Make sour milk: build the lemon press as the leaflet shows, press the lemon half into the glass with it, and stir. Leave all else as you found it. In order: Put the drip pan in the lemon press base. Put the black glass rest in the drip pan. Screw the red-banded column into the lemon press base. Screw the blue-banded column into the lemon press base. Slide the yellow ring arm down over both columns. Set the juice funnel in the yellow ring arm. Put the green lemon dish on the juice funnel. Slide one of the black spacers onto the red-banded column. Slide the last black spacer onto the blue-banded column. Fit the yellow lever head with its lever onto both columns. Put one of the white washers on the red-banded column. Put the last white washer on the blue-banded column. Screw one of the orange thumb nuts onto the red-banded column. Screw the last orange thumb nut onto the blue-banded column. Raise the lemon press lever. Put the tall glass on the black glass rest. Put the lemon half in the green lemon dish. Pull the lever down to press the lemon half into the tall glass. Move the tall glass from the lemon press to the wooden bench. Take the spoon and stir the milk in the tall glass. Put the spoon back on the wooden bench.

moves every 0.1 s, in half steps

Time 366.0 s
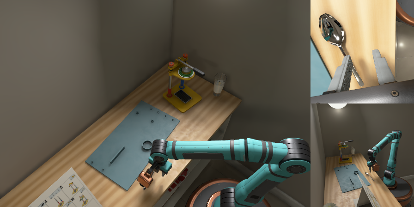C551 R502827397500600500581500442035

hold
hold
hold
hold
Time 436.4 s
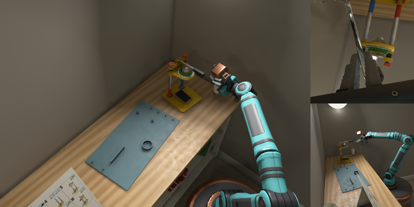C551 R579771506453547574438542434010

R416566356483466446500
R417564358483462448500
R420562364484462452500
R421560370484462456500
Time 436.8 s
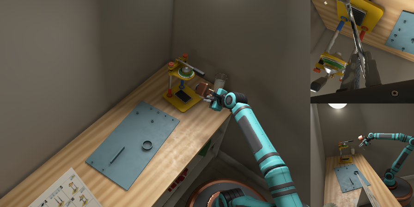C551 R565782483456567561466550420010

R422556378485462460500
R423554383488462464500
R424552389488462466500
R425550393488462468500
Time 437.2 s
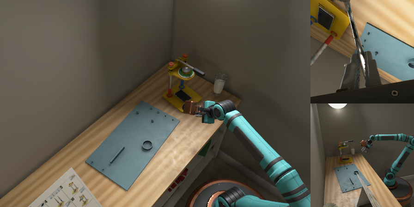C551 R552791463461579548495550413010

R425550395486460468500
R425550395487460470500
R423552394487460470500
R420552392487460470500
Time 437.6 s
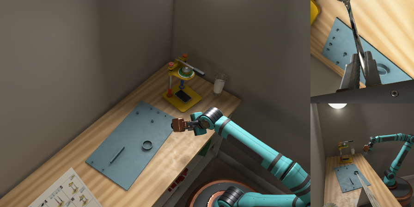C551 R540799446467588535522543412010

R416554391485458470500
R414554389485456470500
R407558384482452469500
R402560379482450469500
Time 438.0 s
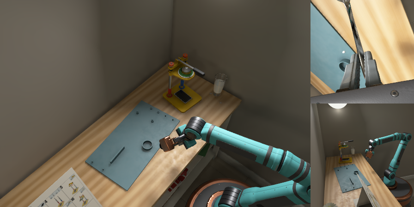C551 R526808428477595521550530419010

R397564376480448467500
R395566374480448469500
R393568374478448469500
R393568376477448472500
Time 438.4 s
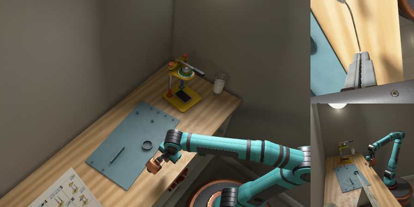C551 R509819408490599507576512436001

R402570389481460475500
R413570408489476484500
R438570436494490491500
R465568463
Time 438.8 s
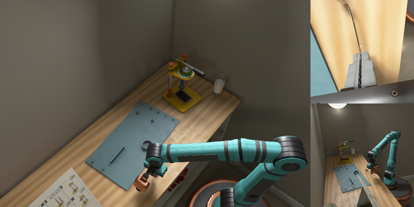C551 R496831394500600501585501447001

R487560484
R497546494
R500528498
hold
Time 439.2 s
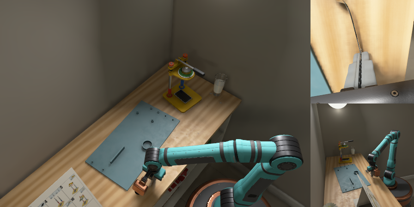C551 R495837393500600500585501447001

hold
R502504498
R502494498500502500500
R504492497500514500500
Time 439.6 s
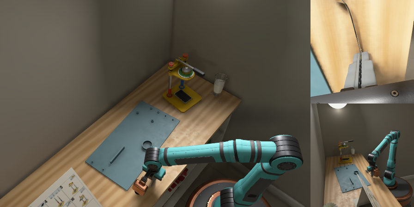C551 R495836393500600500584500446001

R505490495500528500500
R507492495500538500500
R507496495500540500500
R506502497500530500500
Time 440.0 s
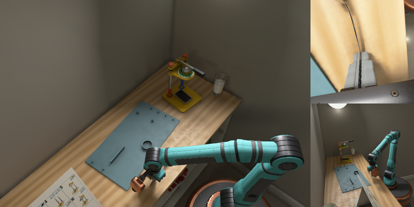C551 R495836392500600500572500430001

R504504497
hold
hold
hold
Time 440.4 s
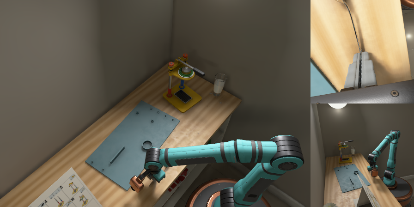C551 R495837392500600500568500427001

hold
hold
R504498501
hold
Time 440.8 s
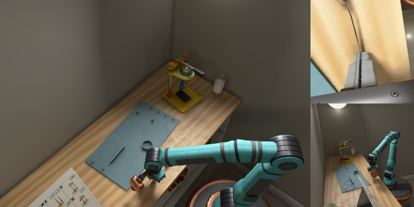C551 R496837392500600500568500427001

hold
hold
hold
R502498502490500490500
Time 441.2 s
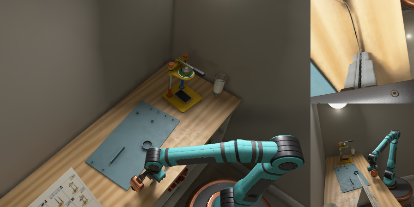C551 R496837392500600500568500427001

R500498502480500477500
R498498502472500468500
R498498502472500466500
R498498502472500466500
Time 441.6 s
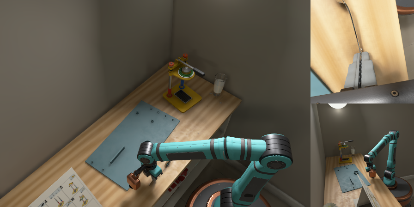C551 R495837393517598485567478429001

R500498502472500468527
R500498500479500475500
hold
R502496500
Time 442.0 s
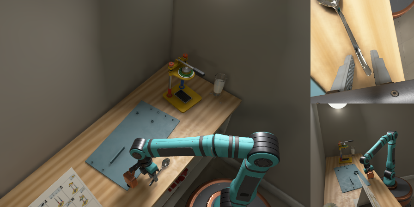C551 R495837393529592475563462432028

hold
hold
hold
R502478500
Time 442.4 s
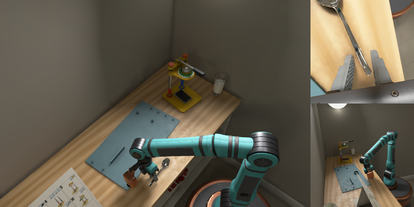C551 R495836393529592475563462432028

R502456500500500500540
R504436499500500500540
R502424500500500500540
R497410505500500500540
